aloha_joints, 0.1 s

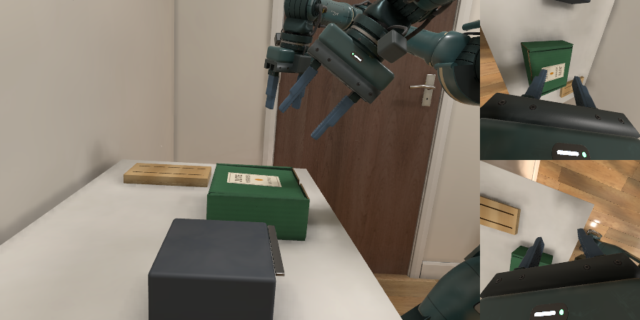R joints 118 47 -109 103 -81 91 -69, 468 -245 180, 10 -15 -98, -85 -53 0, 66. L joints 105 33 -94 120 -112 80 -10, 472 63 184, 58 -10 -81, 80 -14 58, 50. Torso joints 314. Base. Camera 556 578 243, 1 -97 -24, -100 -2 5
[1.838, 0.577, -1.634, 2.089, -1.949, 1.402, -0.173, 0.46, 2.058, 0.818, -1.898, 1.804, -1.411, 1.596, -1.205, 0.60, 0.314, 0.000, 0.000, 0.000]

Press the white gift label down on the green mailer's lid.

done
